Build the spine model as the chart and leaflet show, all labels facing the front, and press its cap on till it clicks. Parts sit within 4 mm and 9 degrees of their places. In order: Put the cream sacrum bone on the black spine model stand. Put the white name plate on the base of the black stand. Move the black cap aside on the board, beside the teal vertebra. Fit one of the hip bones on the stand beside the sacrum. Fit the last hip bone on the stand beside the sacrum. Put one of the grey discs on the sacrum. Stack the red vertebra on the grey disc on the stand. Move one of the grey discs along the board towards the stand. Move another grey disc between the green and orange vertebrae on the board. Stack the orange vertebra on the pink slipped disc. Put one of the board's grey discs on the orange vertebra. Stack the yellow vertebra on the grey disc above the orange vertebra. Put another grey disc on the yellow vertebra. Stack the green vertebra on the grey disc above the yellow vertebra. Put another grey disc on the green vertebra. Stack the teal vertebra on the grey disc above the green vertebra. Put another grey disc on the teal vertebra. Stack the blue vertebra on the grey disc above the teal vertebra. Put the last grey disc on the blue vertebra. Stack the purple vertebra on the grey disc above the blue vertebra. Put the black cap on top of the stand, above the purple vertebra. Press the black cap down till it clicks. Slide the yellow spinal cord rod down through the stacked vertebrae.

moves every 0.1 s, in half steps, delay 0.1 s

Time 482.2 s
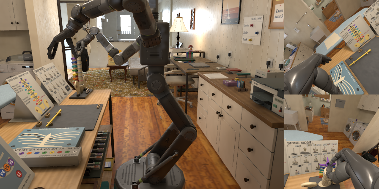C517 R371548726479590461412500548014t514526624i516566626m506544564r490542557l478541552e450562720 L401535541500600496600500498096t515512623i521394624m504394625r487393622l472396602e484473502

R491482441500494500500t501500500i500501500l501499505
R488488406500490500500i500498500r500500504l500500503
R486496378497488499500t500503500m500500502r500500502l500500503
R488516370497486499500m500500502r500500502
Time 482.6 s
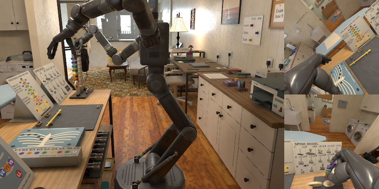C517 R370544707481590460410500543016t515525624i515569626m506543571r490541563l478540557e446563713 L401535541500600496600500498096t515512623i521394624m504394625r487393622l472396602e484473502

R489538371498486501500m500500502l500500502
R489560376497484502500m500500502r500500502
R492572386496484501500m500500502r500499501
R494584392497482499500r500499501l501500501e542550473
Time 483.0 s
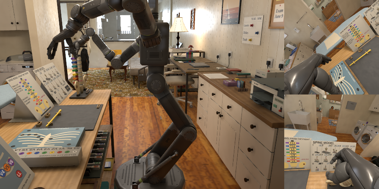C517 R369555680485589457405500532015t515526624i515568626m506543573r490541566l478539559e448571701 L401535541500600496600500498096t515512623i521394624m504394625r487393622l472396602e484473502

R493590395497482499500e547544497
R494594397496482501500e547540501
R494596397496482501500e543536499
R493594398497482502500e538530498
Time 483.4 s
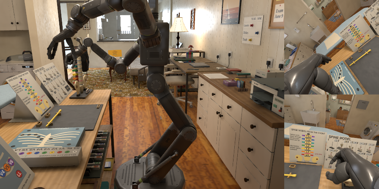C517 R369572660490588454402500521015t515526624i515568626m506543574r490540566l479539560e454577698 L401535541500600496600500498096t515512623i521394624m504394625r487393622l472396602e484473502

R494596397497482502500e531524503
R494596397497484499500e524520500
R494596400497484499500e515512497
R494596397497484499500e504502502
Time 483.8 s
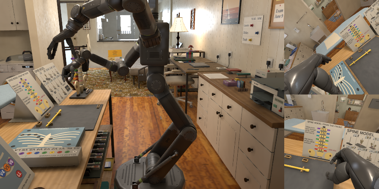C517 R369591638496588452400500509015t515526624i515568626m506543574r490540566l479539560e455578695 L401535541500600496600500498096t515512623i521394624m504394625r487393622l472396602e484473502

R494594400497486502500e498500497
R494590407498488501500e503508476
R493578420497488499500
R492558440498492501500
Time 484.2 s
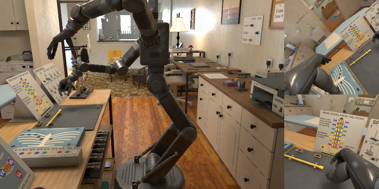C517 R370609617501587451400500499015t515526624i515568626m506543574r490540566l479539560e451577688 L401535541500600496600500498096t515512623i521394624m504394625r487393622l472396602e484473502

R491542460498496501500
R491526480500498500500
R492516491500498500500
hold
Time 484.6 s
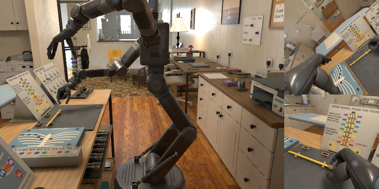C517 R370616609502587450400500496015t515526624i515568626m506543574r490540566l479539560e451576682 L401535541500600496600500498096t515512623i521394624m504394625r487393622l472396602e484473502

hold
hold
R490512500
R483520500
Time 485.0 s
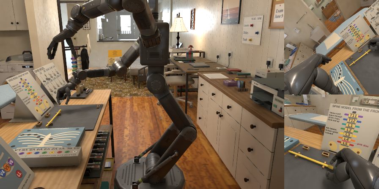C517 R369617609502587450400500495015t515526624i515568626m506543574r490540566l479539560e451576682 L401535541500600496600500498096t515512623i521394624m504394625r487393622l472396602e484473502

R470536499
R462552497499502498500
R466556497
R473550497t500503500i500496500
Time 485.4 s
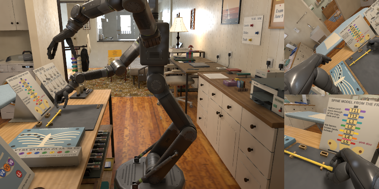C517 R364626609502586450400500497015t515526624i515568626m506543574r490540566l479539560e448573677 L401535541500600496600500498096t515512623i521394624m504394625r487393622l472396602e484473502

R483538497t500505500i500494500
R489524498i500494500
R490516500t500504500i500493500
Rt500504500i501493500
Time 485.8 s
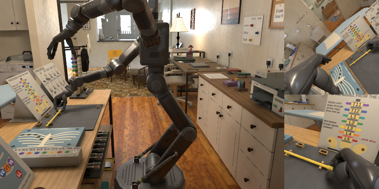C517 R363629609501587450400500497007t515531624i515562626m506543574r490540566l479539560e447572674 L401535541500600496600500498096t515512623i521394624m504394625r487393622l472396602e484473502

Rt500504500i501493500
Rt500500499
Rt501513496i502486495m500500499r500500499l500500499
Rt503526490i505474488m500500497r500500497l500500497
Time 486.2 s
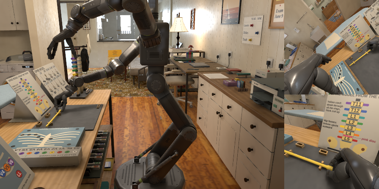C517 R363629609501587450400500497003t515532624i516557626m506543573r490540566l479539559e447572674 L401535541500600496600500498096t515512623i521394624m504394625r487393622l472396602e484473502

Rt504535484i507467481
R492510498m500500497r500500497
Rt504535484i507467481m500500497r500500497l501501498
Rm500500497l501501498
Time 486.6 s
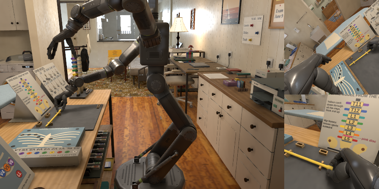C517 R363629609501587450400500497002t515534624i516556626m507543569r490540562l479540556e447572674 L401535541500600496600500498096t515512623i521394624m504394625r487393622l472396602e484473502

Rt504534484m500500497r500500497l501501498
Rm500500497r500500497l500500498
hold
Rm500500497r500501497l500500498
R492510498
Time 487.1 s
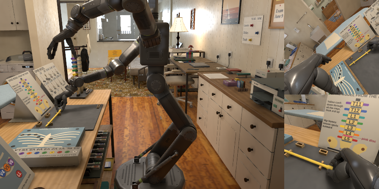C517 R363629609501587450400500497002t515534624i516557626m507544565r491541558l479540553e447572674 L401535541500600496600500498096t515512623i521394624m504394625r487393622l472396602e484473502

R493510497
Ri507466481m500501498r499501499l500501498
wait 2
Rt501518494i503481493l500500501
R492508498t500499500i500499500m500499501r501500500
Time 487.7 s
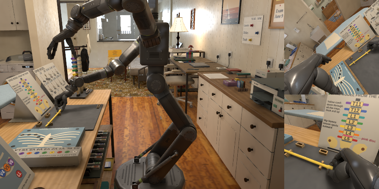C517 R363629609501586450400500497002t516534624i516557626m507545563r490542557l478541551e447573674 L401535541500600496600500498096t515512623i521394624m504394625r487393622l472396602e484473502

Ri500501500
R492508498t500498500i500501499
Rt500498500i500501499
R491506497t500497500i500501499
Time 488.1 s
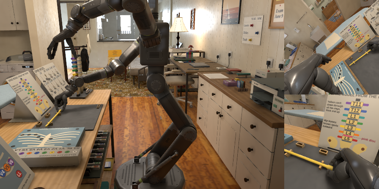C517 R364629609501587450400500497006t515532624i515561626m507544564r491542557l478541552e447573675 L401535541500600496600500498096t515512623i521394624m504394625r487393622l472396602e484473502

R492502498t500492500i499508499m500500502r499499502l501498502
R494492499t500494500i499509499m500498504r499499506l500499504
R508476502m500500507
R523460501i500502500m500501505l500500502
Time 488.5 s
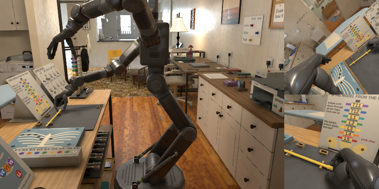C517 R364626609501587450400500497015t515526624i515568625m507543567r490540560l478540555e448574677 L401535541500600496600500498096t515512623i521394624m504394625r487393622l472396602e484473502

R527464501m500500504r500500502l500500502
R522476500m499500502r500500502
R512490499m499500502r500500502
R502498499t500501500i500499500m500500502r500500502l501500502
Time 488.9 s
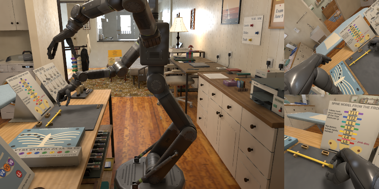C517 R371618609501587450400500497016t515525624i515569625m506543572r490540564l478540557e452578682 L401535541500600496600500498096t515512623i521394624m504394625r487393622l472396602e484473502

Rm500500502r500500502
hold
Rm500501501l500499501
R496506501
hold
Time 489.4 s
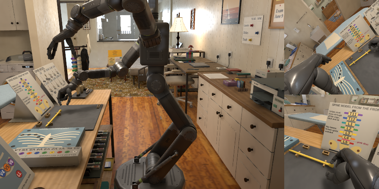C517 R371618609502586450400500497015t515526624i515569625m506543574r490540566l478539559e453578682 L401535541500600496600500498096t515512623i521394624m504394625r487393622l472396602e484473502

hold
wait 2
R492506498
hold
hold
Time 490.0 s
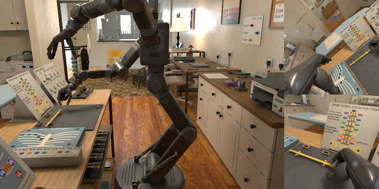C517 R371618609502586450400500497015t515526624i515568625m506544574r490540566l478539560e452578682 L401535541500600496600500498096t515512623i521394624m504394625r487393622l472396602e484473502

R494508499
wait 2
R490510500
R482518498
R464532498502500499500
R454546498502502499500
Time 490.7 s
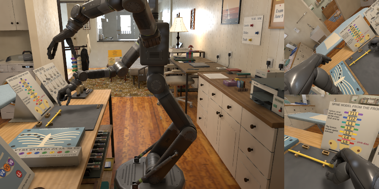C517 R369620609502587450400500497015t515526624i515568625m506544574r490540566l478539560e451576680 L401535541500600496600500498096t515512623i521394624m504394625r487393622l472396602e484473502

R459550497
R471548496t500501500i500498500
R482536498t500503500i500496500
R487524499i500496500
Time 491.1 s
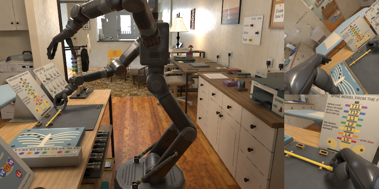C517 R363628608501587450400500498015t515526624i515568625m506544574r490540566l478539560e447573674 L401535541500600496600500498096t515512623i521394624m504394625r487393622l472396602e484473502

Rt500503500i500496500
R491510497t500503500i500496500
Ri500496500
Rt499503500i500495500
